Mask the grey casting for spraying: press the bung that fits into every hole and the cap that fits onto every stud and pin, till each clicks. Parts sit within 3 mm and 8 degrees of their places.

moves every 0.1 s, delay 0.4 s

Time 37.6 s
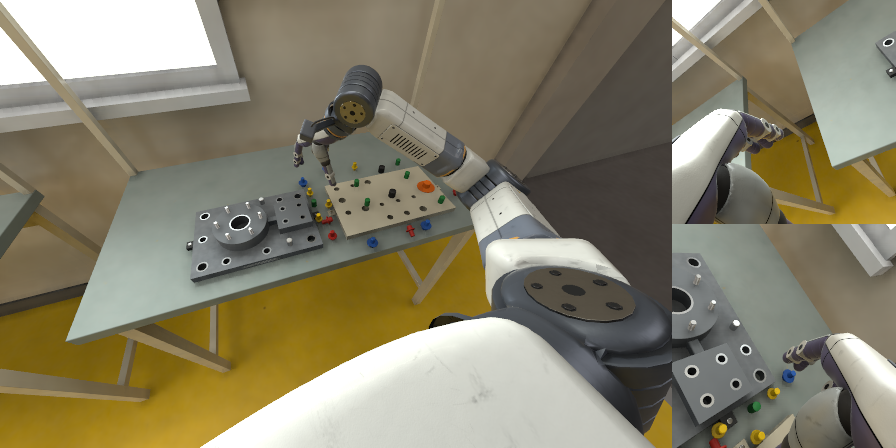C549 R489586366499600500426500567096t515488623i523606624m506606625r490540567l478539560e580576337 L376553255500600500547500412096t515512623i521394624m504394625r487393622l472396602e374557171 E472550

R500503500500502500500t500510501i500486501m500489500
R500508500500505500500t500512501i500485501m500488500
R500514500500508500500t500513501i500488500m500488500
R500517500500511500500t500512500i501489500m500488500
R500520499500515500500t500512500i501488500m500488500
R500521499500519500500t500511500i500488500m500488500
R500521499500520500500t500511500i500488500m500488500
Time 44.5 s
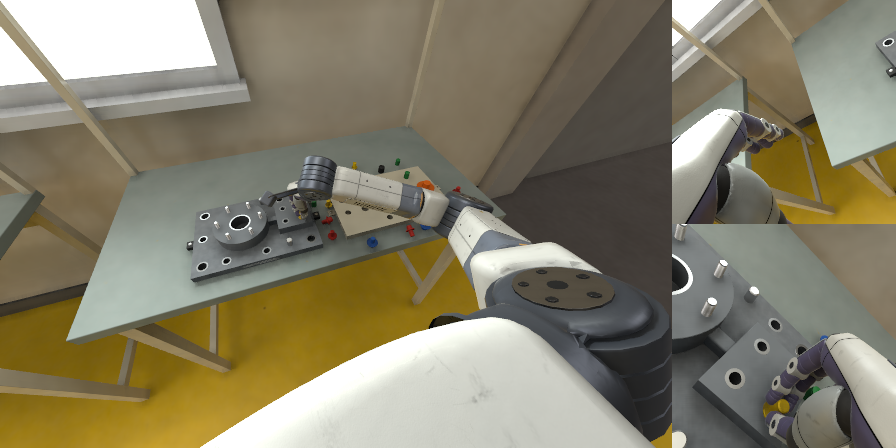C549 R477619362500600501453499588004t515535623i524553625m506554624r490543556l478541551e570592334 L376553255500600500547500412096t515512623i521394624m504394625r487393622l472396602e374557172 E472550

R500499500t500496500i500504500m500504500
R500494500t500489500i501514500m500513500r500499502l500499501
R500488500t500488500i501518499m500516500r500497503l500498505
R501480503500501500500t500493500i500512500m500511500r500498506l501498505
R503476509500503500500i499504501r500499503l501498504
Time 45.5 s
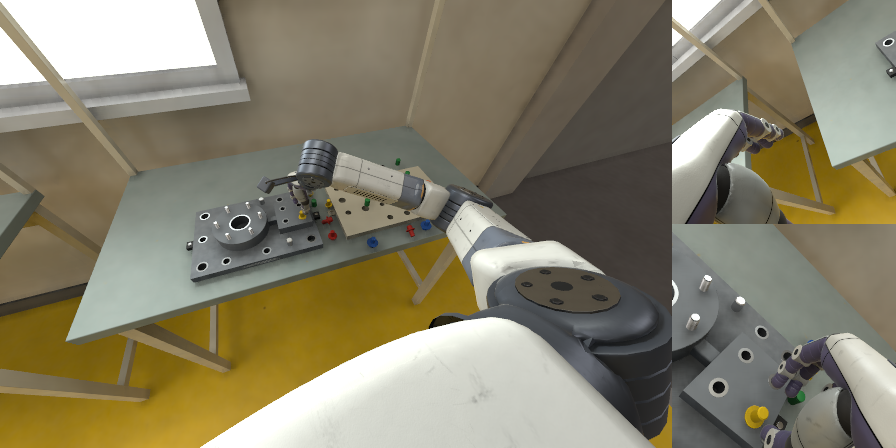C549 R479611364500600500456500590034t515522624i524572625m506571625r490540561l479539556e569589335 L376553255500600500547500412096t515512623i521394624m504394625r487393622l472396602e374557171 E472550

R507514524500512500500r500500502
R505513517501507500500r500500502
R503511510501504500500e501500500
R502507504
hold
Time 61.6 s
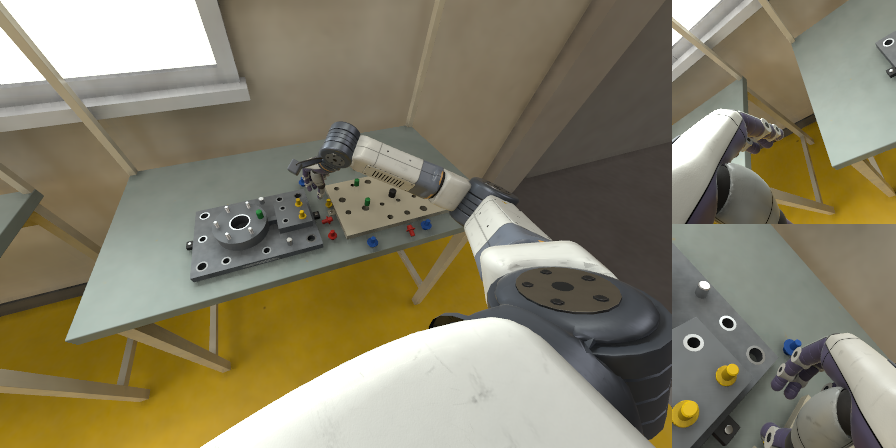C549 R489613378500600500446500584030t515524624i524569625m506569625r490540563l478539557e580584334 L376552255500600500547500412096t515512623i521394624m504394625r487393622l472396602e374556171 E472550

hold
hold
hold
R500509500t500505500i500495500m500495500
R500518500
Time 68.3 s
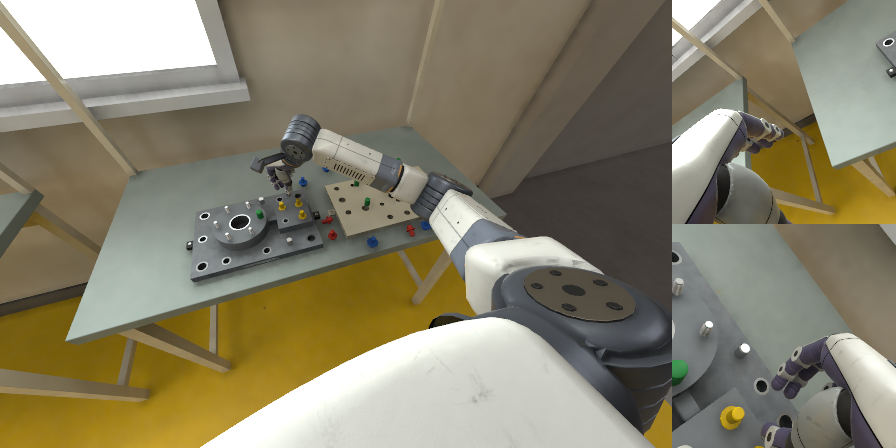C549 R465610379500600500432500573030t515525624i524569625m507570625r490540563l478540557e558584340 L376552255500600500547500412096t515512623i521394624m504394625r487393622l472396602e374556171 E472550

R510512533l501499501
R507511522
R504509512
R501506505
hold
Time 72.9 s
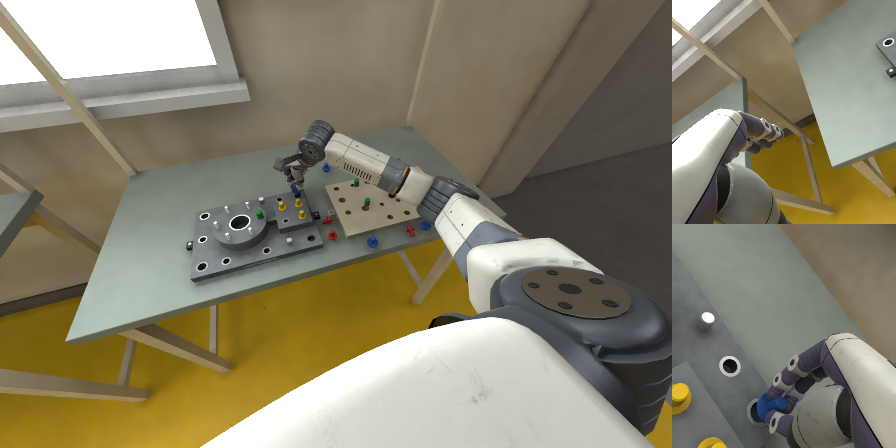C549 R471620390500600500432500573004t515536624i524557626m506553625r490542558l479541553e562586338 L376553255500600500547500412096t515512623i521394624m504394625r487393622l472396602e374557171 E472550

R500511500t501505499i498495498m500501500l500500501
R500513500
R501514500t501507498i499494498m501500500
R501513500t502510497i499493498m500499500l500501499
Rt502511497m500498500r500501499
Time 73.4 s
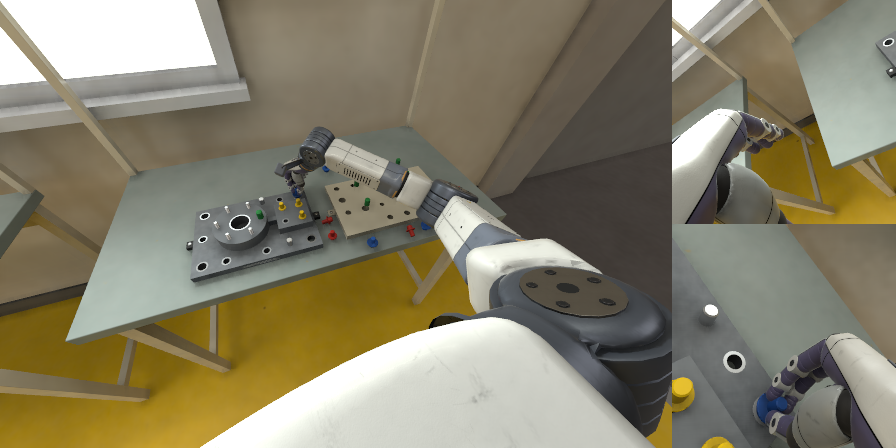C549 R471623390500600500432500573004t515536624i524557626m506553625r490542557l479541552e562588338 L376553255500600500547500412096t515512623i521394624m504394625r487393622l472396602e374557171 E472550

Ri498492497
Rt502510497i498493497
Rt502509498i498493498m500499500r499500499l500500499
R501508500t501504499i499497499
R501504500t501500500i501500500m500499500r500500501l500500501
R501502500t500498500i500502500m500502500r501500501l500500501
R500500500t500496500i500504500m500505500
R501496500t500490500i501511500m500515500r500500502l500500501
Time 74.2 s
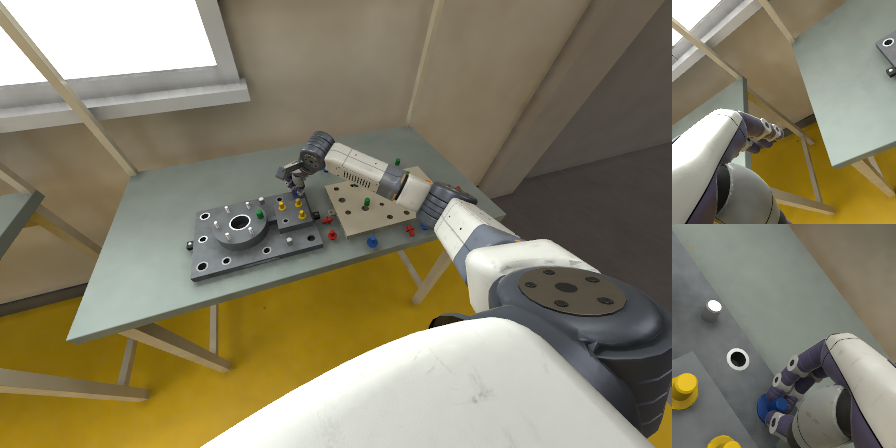C549 R471625391499600501432499573004t515536624i524556625m506553625r490543556l478542551e562589337 L376553256500600500547500412096t515512623i521394624m504394625r487393622l472396602e374557172 E472550

R501491501t500490500i500514500m500518500r499500503
R502483504t500494500i499509500m500511500r500498506l501498504
R505475509i499502500m500503500r500498505l501499503
R511475520500502500500m500499500r500500502l501497504
R519481533500504500500r500500502l501499504
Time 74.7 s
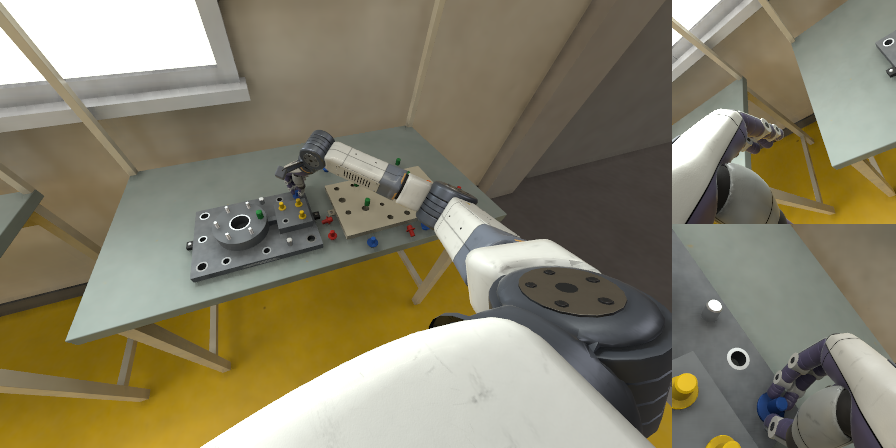C549 R471625390500600500432500573015t515531624i524562625m506560625r490543558l478542552e562589337 L376553255500600500547500412096t515512623i521394624m504394625r487393622l472396602e374557171 E472550

R524491542500505500500m500499500r500500502l501499503
R527496547500506500500
R527501547500507500500r500499501l500500501
R526503546500507500500r500499501
R524506542501506500500
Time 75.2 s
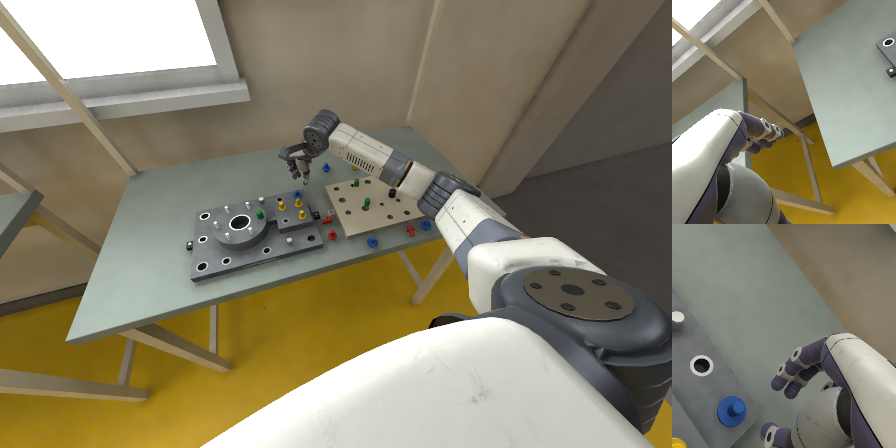C549 R476615398500600500434500575030t515525624i524569625m506570625r490541563l479539558e562584340 L376553255500600500547500412096t515512623i521394624m504394625r487393622l472396602e374557171 E472550

R521506537501505500500
R516508528
R509508518501502500500
R505507509
R502503503
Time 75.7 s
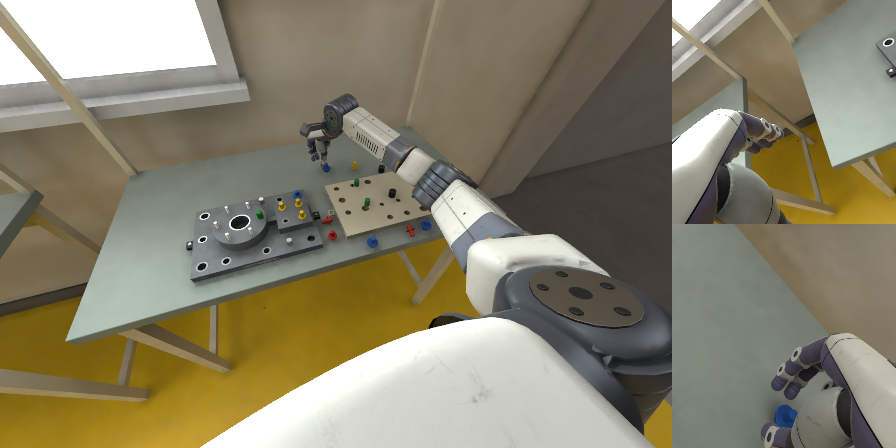C549 R489615421500600499443501582030t515525624i524569625m506569625r490540566l479539560e558579342 L376553255500600500547500412096t515512623i521394624m504394625r487393622l472396602e374557171 E472550

hold
hold
hold
R499510501t500505500i500495500m500495500
R499518501e498503499
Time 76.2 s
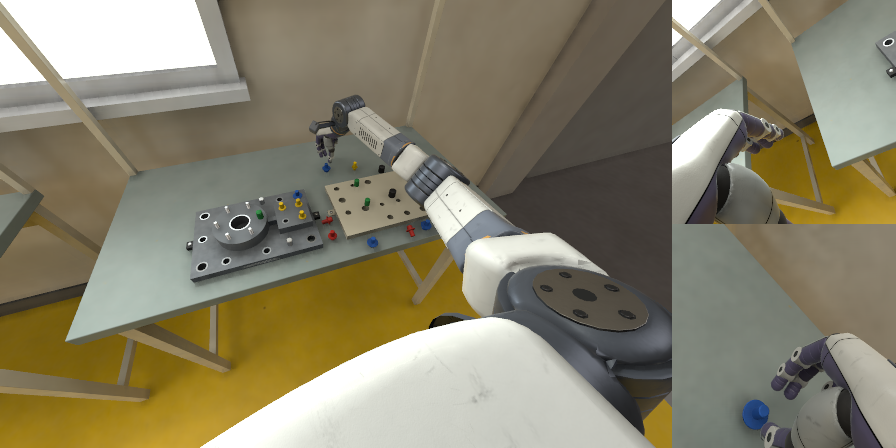C549 R494618430500600500446500584030t515525624i524569625m506569625r490540566l479539560e554577343 L376553255500600500547500412096t515512623i521394624m504394625r487393622l472396602e374557171 E472550

R499522500t500505500i500495500m500495500
R500517500t500504500i500495500m500495500
R500513500t500504500i500495500m500495500
R501506500t500504500i500495500m500495500
R500502500t500504500i500495500m500495500
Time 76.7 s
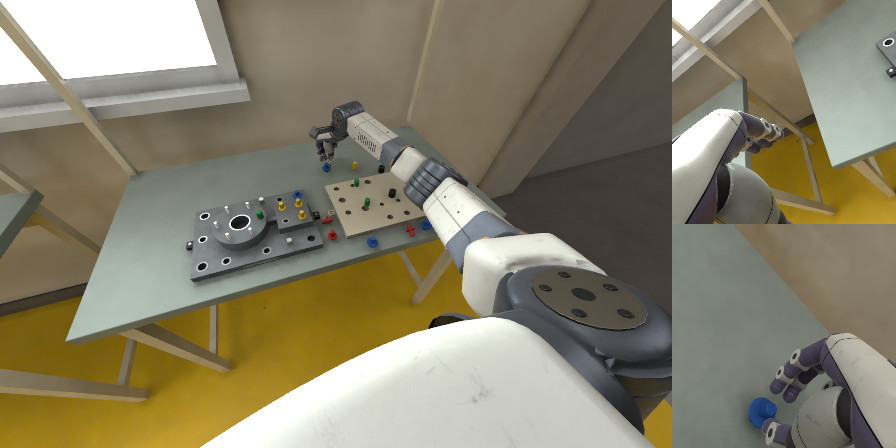C549 R494623430500600500446500584021t515529624i524565625m506565625r490540566l479539560e554578342 L376553255500600500547500412096t515512623i521394624m504394625r487393622l472396602e374557171 E472550

Rt500504500
Rt500503499m500499499
Rt501508497i499497498m500497498r500500498l500501498
Rt501512495i498494497m500495497r500500497l501500497
Rt501512496m500494498r500500497l501500497
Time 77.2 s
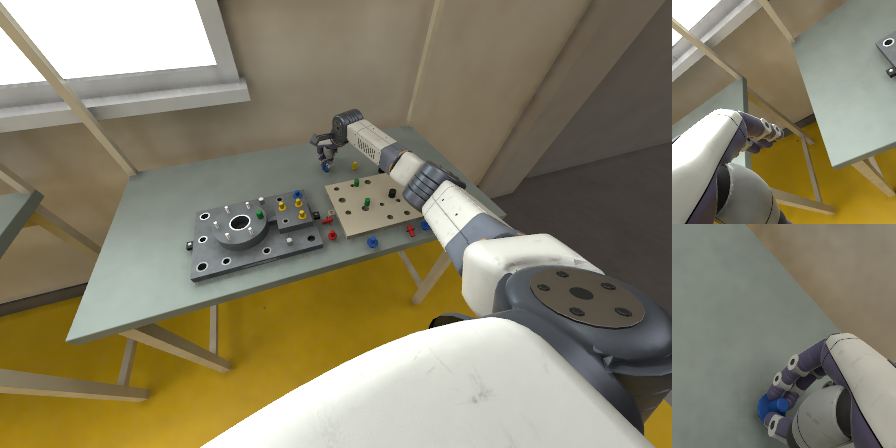C549 R494627430500600500446500584008t515534625i524558626m506557625r490540566l479539560e553580342 L376553255500600500547500412096t515512623i521394624m504394625r487393622l472396602e374557171 E472550

Ri499493498r500500497l501500497
Rr500500497
Rr500500497l500500498
R500497500m499495497r500500497l500500498
R500492499
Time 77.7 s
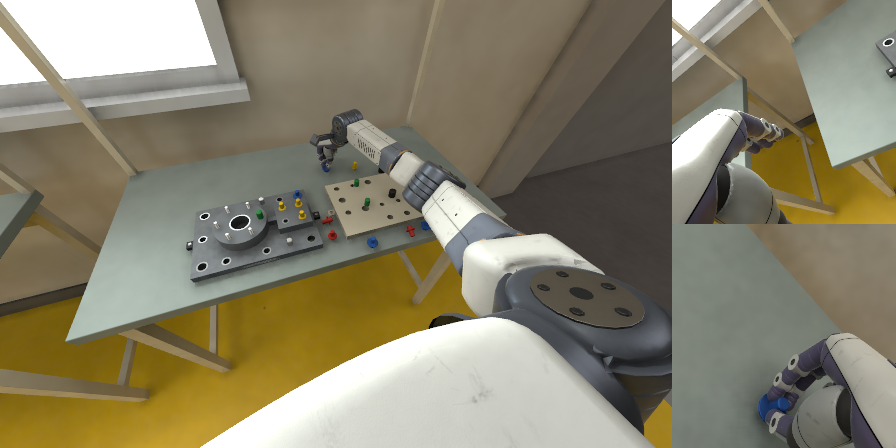C549 R494627430500600500446500584005t515537623i523557625m506556625r490540563l479539557e553580342 L376553255500600500547500412096t515512623i521394624m504394625r487393622l472396602e374557171 E472550

R500484493r500501498l500501498
R499477484
R497475471500498500500
R496477458499497500500t501512496i498493497m500496499r499501499l500501499
R495484448499497500500
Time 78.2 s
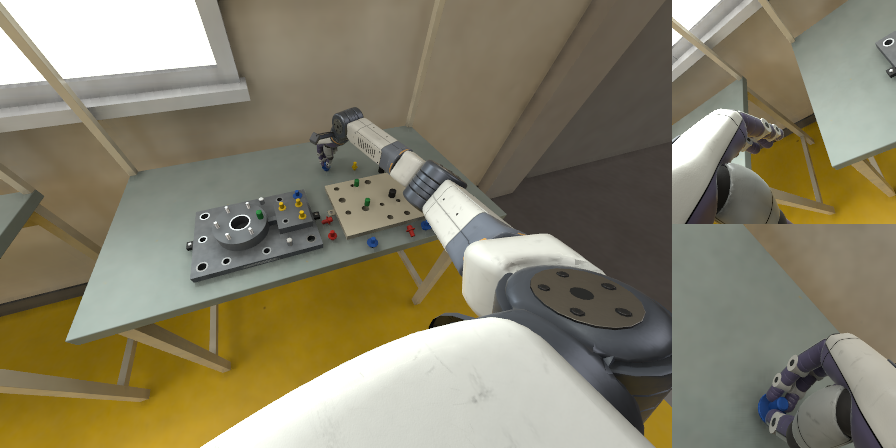C550 R494625429500600500446500584004t515537624i524556625m506555624r491540559l479539553e554580342 L376553255500600500547500412096t515512623i521394624m504394625r487393622l472396602e374557171 E472550

R494488444499497500500
R494492443499496500500r500501499l500501499e528503491
R494494444499496500500
R494496444499496500500
R494498443499496500500
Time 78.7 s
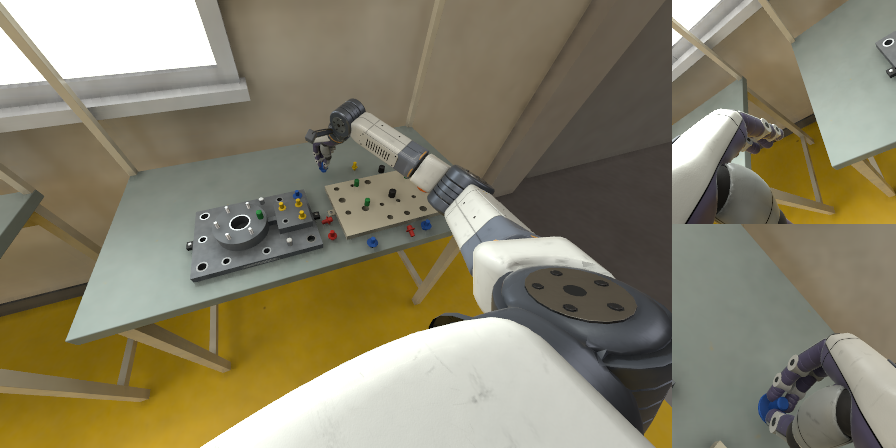C549 R492614411500600501443499582004t515537624i524557625m506555624r490541557l478541552e567581339 L376553255500600500547500412096t515512623i521394624m504394625r487393622l472396602e374557171 E472550

R494499442499496500500
R494501443499496500500
R494503443499496500500
R494505443499496500500
R494508448499497500500
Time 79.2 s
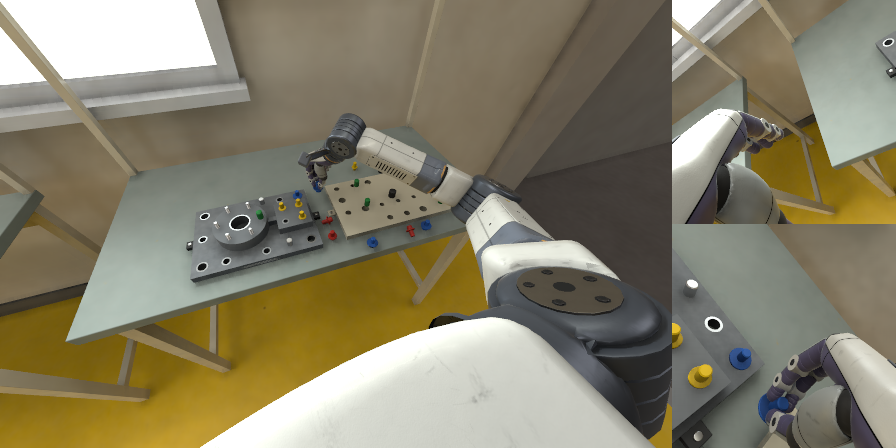C549 R489612382500600501438499578004t515537624i524557625m506555624r490542556l478542551e579583335 L376553255500600500547500412096t515512623i521394624m504394625r487393622l472396602e374557171 E472550

R495509456499497500500e500506497
R496509466
R498509478
R498508488
hold
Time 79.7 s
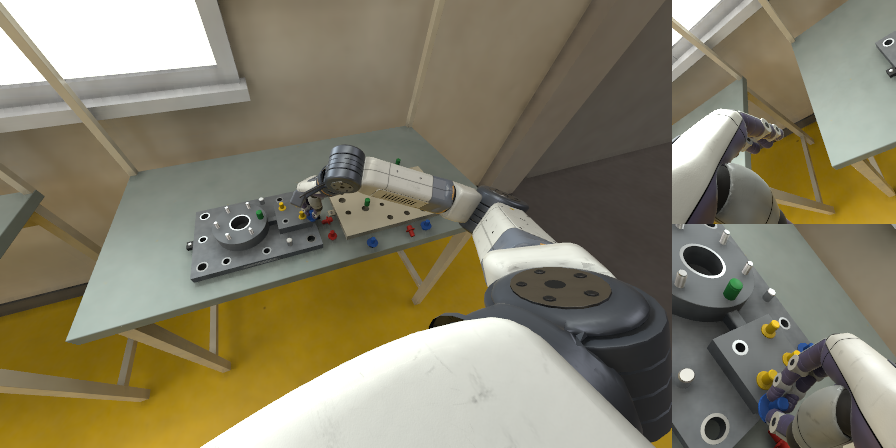C549 R486614354499600501433499574004t515537624i524557625m506555624r490542556l478542551e583587331 L376553255500600500547500412096t515512623i521394624m504394625r487393622l472396602e374557171 E472550

hold
hold
R501505500
R501510500t500512496r500501500
R501512500
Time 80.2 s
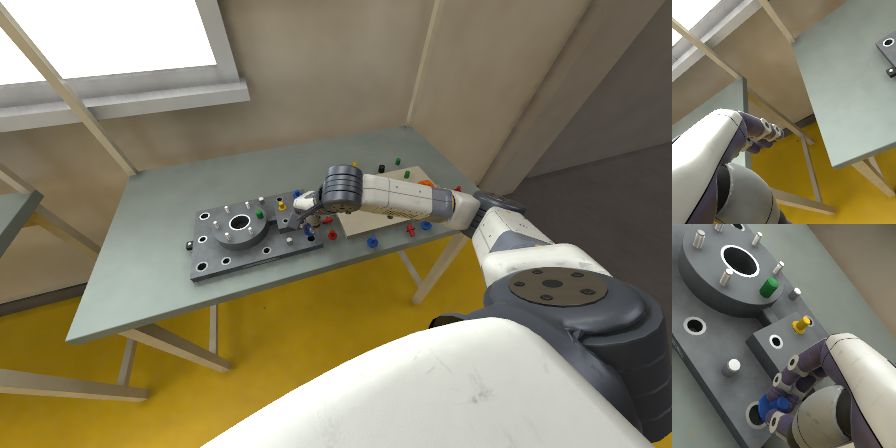C549 R485617346500600500432500573004t515537624i524557625m506555624r490542556l478542551e583589330 L376552255500600500547500412096t515512623i521394624m504394625r487393622l472396602e374556171 E472550

R500510501
R500508500
R500507500t500507498i499494498m501499499
R500508500
R500510500
R500513500t500509497m500497499
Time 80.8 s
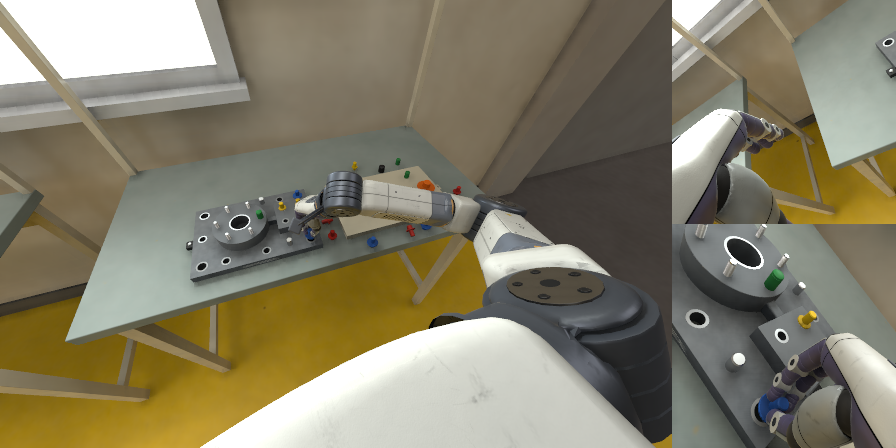C549 R485621346500600500432500573004t515537624i524557625m506555625r490543556l478542551e584590329 L376552255500600500547500412096t515512623i521394624m504394625r487393622l472396602e374556171 E472550

R501514500t500511497i498494498
R501513500t501512496i498493498m500496499
Rt502513496i498494498m499495498
hold
Ri499493498
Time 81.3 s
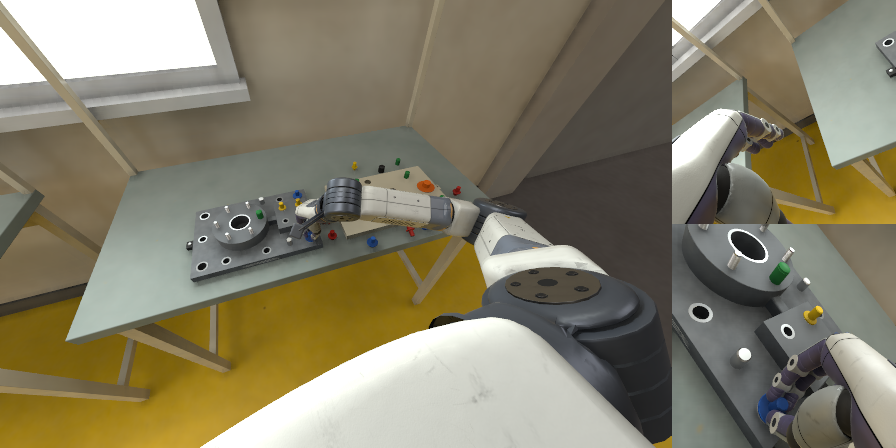C549 R485624346499600501432499573004t515536624i524556625m506555624r490543556l478542551e584592328 L376552255500600500547500412096t515512623i521394624m504394625r487393622l472396602e374557171 E472550

hold
R501508501t501507498i499497499m500497499
R500504500t499500500i499500500m500501500
R500502500t500498500i500503500m500503500
R501500501t500496500i500505500m500504500
R501497500t500490500i501512500m500513500r500499502l500499501
R501493500t501490500i500514500m501513500r500498504l501497503
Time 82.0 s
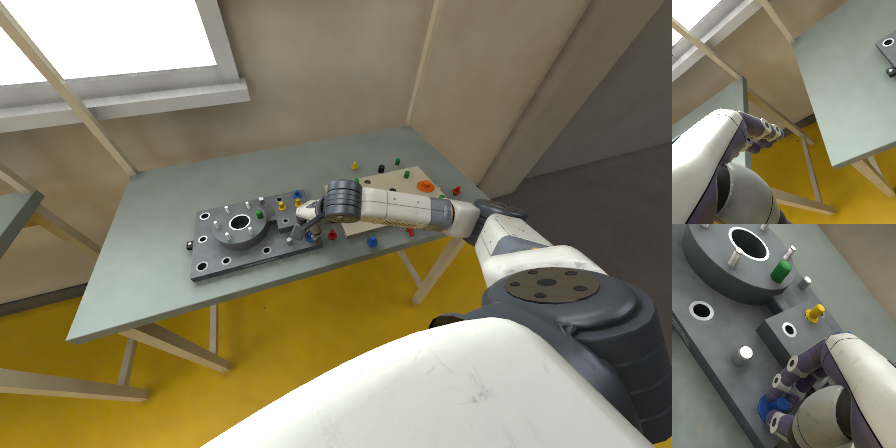C549 R485625347499600501432499573004t514537624i524556625m505555625r490543556l478542551e585592328 L376552256500600500547500412096t515512623i521394624m504394625r487393622l472396602e374557172 E472550

R501486500t501493500i500508500m501508500r500499503l500499504
R502478501i500502500r500499506l500499503
R510476503l500501504
R523483505m500500501r500499505l501499504
R531492507r500500502l501499504
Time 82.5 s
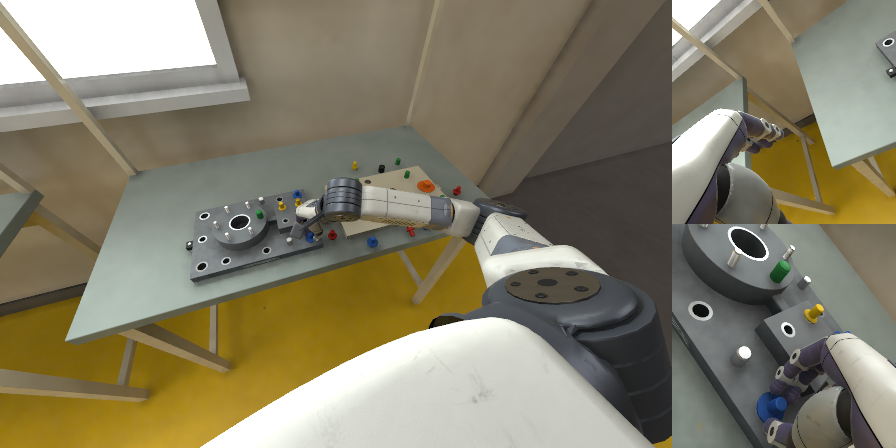C549 R485624346499600500432500573025t514527624i524567625m506567625r490542558l478540552e584591328 L376552255500600500547500412096t515512623i521394624m504394625r487393622l472396602e374556171 E472550

R532500507r500500502
R524505506
R514508503
R505508501
hold
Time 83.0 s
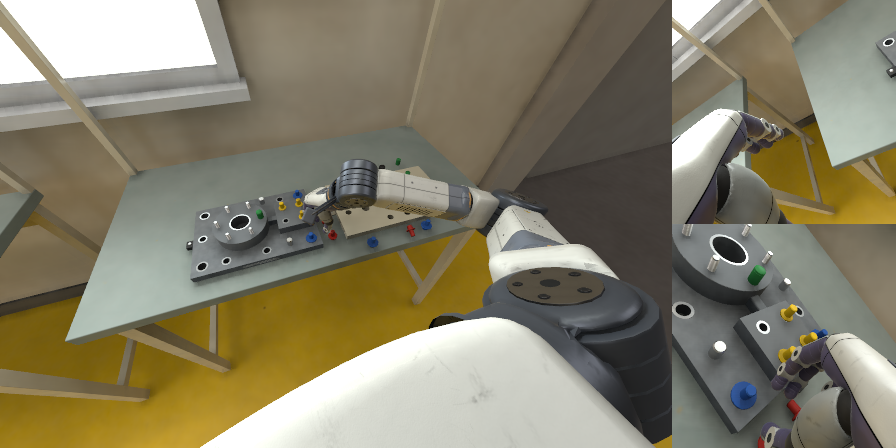C549 R493615348500600500432499573030t515524624i524569625m506569625r490540565l479539559e592585327 L376552255500600500547500412096t515512623i521394624m504394625r487393622l472396602e374556171 E472550

hold
R501500501
hold
R500502500t500504501i500496501m500494500
R500510500
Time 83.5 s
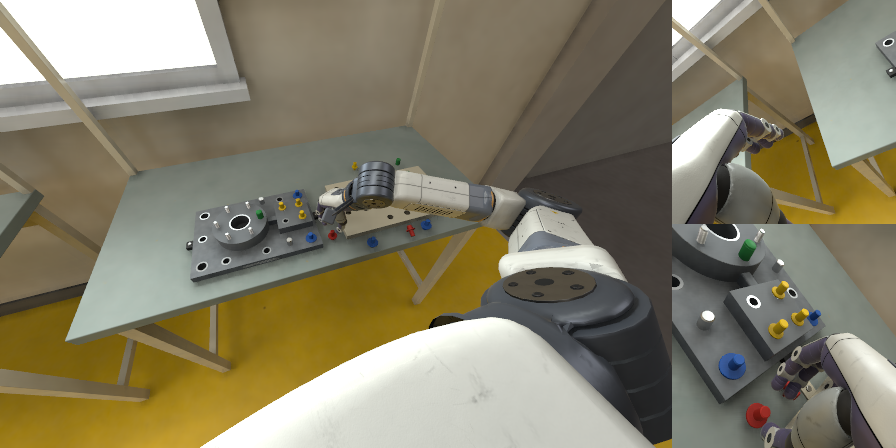C549 R500618349500600500432500573030t515524624i524569625m506569626r490540566l479539560e599582323 L376552255500600500547500412096t515512623i521394624m504394625r487393622l472396602e374556171 E472550

R500517501t500504500i500495500m500494500
R501519501t500506500i500493500m500494500e502502497
R501517500i500493500m500494500
R500512500t500505500i500494500m500495500
R500508500t500505500i500495500
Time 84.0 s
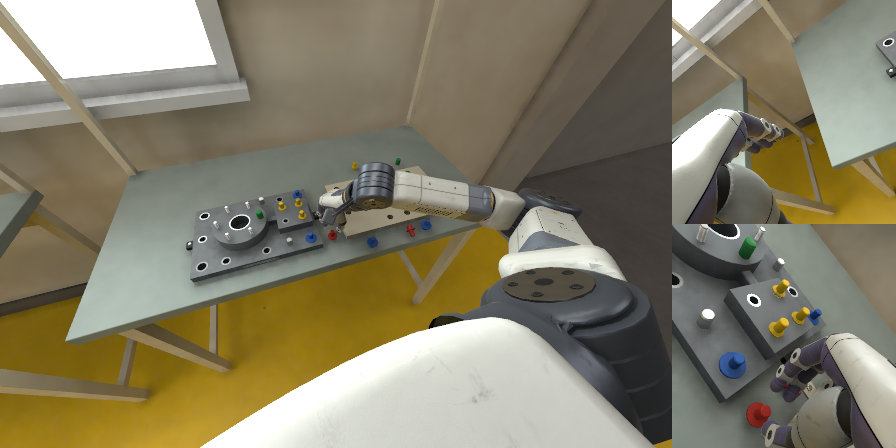C549 R500619350500600500432500573024t515527625i524566626m506565626r490540566l479539560e600582323 L376552255500600500547500412096t515512623i521394624m504394625r487393622l472396602e374556171 E472550

R500503500t500503499i499497499m500498499
Rt501507498i499495498m500496498r500500498l500500499
Rt501511496i498493497m500494497r500500497l500500497
Ri499494498r500500497l501500497
Rt501509497m500496498r500500497l501501497
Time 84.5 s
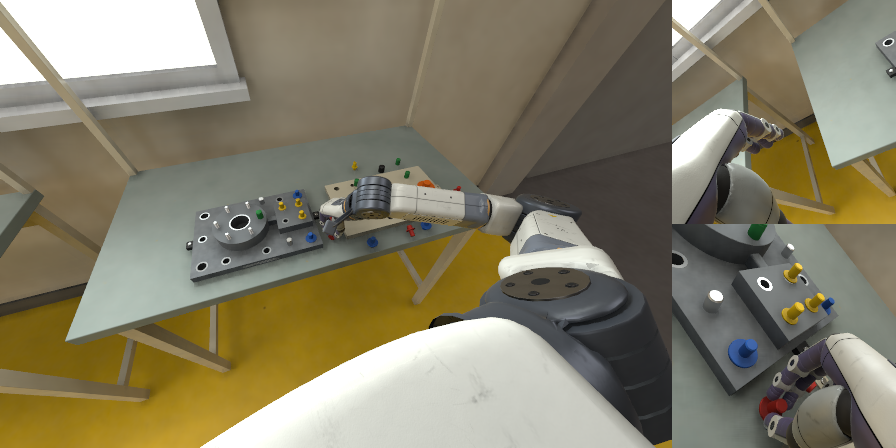C549 R500627350500600500432500573008t515534625i524558626m506557626r490540566l479539560e600584322 L376552255500600500547500412096t515512623i521394624m504394625r487393622l472396602e374556171 E472550

Rr500500497l501501497
Rr500500497
Rr500500497l500500498
hold
R499497500r500501497l500500498
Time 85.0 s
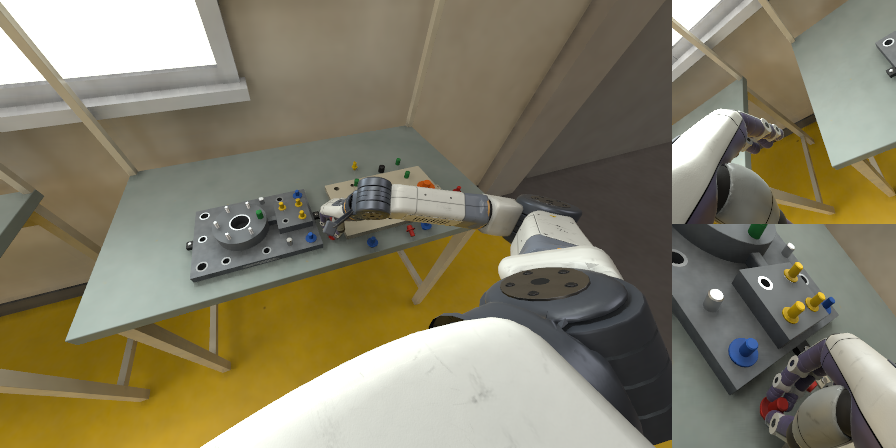C549 R500627350500600500432500573005t515536624i524556625m507555625r490540563l479539556e600584322 L376552255500600500547500412096t515512623i521394624m504394625r487393622l472396602e374556171 E472550

R499491500
R497481502
R494471506r499501499l500501499
R485467513
R473466522
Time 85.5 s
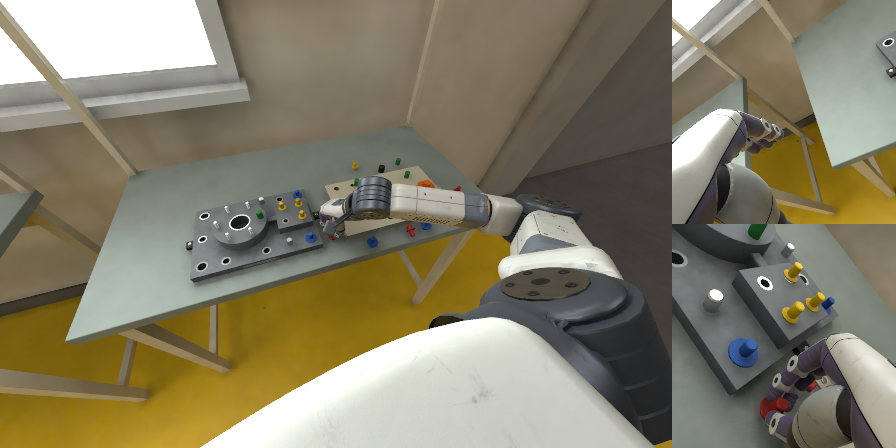C549 R500626350500600500432500573005t515536624i524556625m507555625r491541558l479540553e600584322 L376552255500600500547500412096t515512623i521394624m504394625r487393622l472396602e374556171 E472550

R463472529r500501499l500501499
R458479534
R456488536t501510497r500501499
R455495536t501511497i499494498m499495498
R455503536t502512496i498493498m499494498e451499514
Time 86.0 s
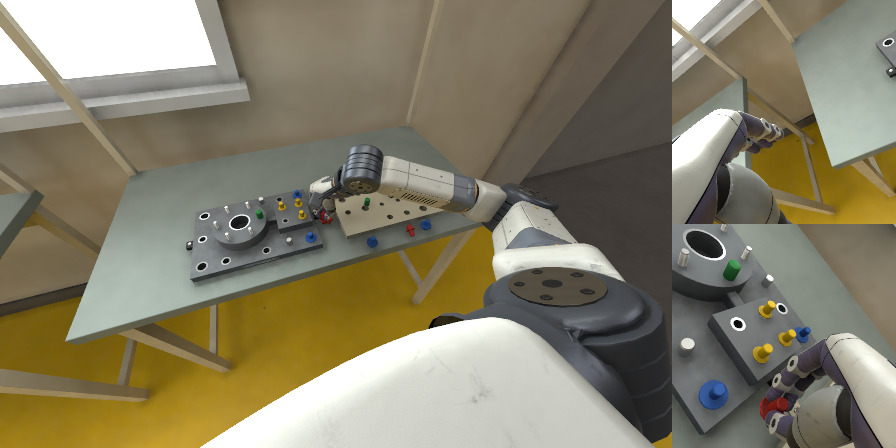C549 R492611356499600500432500573005t515536624i524556625m507555625r490542557l478541551e592583328 L376552255500600500547500412096t515512623i521394624m504394625r487393622l472396602e374556171 E472550

R456510536t502513496
R460516534501500500500t502512496
R466519528t501511496i499493497m500496498
R476518520t501509497
R486516512i499494498m500497499
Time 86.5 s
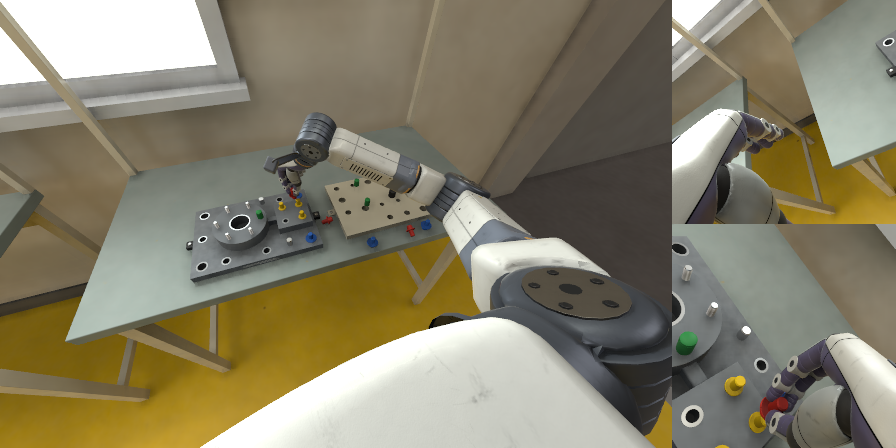C549 R470608374500600499432501573004t515536624i524556626m506554625r490543556l478542551e566584338 L376552255500600500547500412096t515512623i521394624m504394625r487393622l472396602e374556171 E472550

R495512506
R499506502t501506498i499496499m500498499
Rr500500501l500500501
hold
hold
